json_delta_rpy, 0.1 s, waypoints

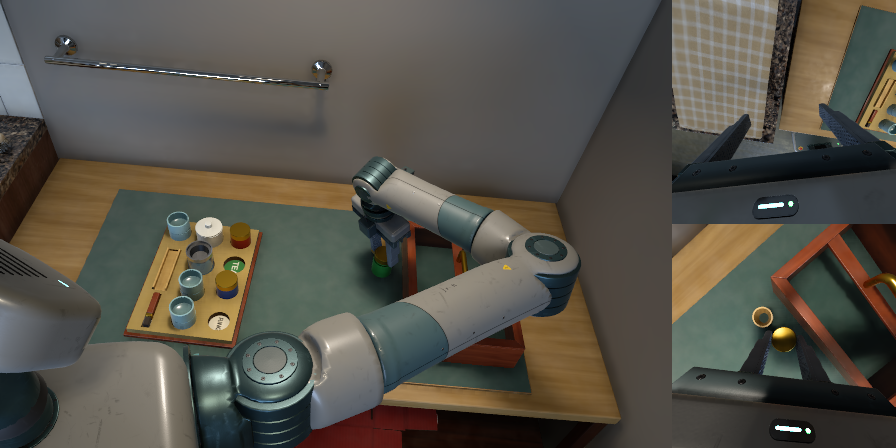R 498 -574 72, 10 -24 -97, -92 -38 0, 45. L 648 274 280, 0 0 -100, 0 -100 0, 128. Base. Camera -227 -185 1015, 64 -24 -73, -27 -96 8

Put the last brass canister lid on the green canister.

{"right": {"position": {"x": 0.5, "y": 0.6, "z": -5.7}, "rotation": {"roll": 0.0, "pitch": -0.1, "yaw": 0.0}, "grip": 0.27}, "left": {"position": {"x": 0.0, "y": 0.7, "z": 0.0}, "rotation": {"roll": -0.1, "pitch": -0.1, "yaw": 0.0}}, "base": {"forward": 0.2, "left": 0.4, "turn_left": 0.0}}
